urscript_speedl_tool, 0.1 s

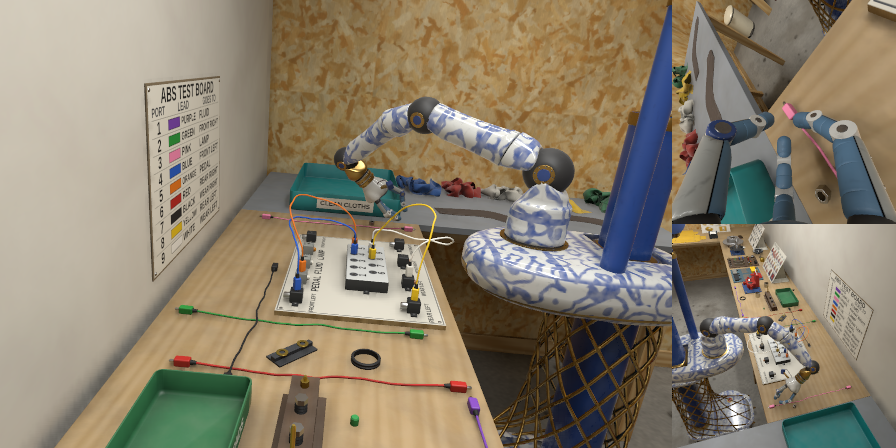R 240 454 1540, 75 66 7, -66 75 -7, 27, tips 0 -22 147, 18 10 146, -18 11 147. Base. Camera 516, 2 31 95, 100 -8 0

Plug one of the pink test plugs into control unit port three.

speedl(in_tool([0.000, 0.015, 0.027, 0.00, 0.00, 0.00]), a=5)
rq_move(207)
set_thumb([0.000, 0.000, 0.000])
set_index([0.000, 0.000, 0.000])
set_middle([0.000, 0.000, 0.000])
set_base([0.000, 0.000, 0.00])
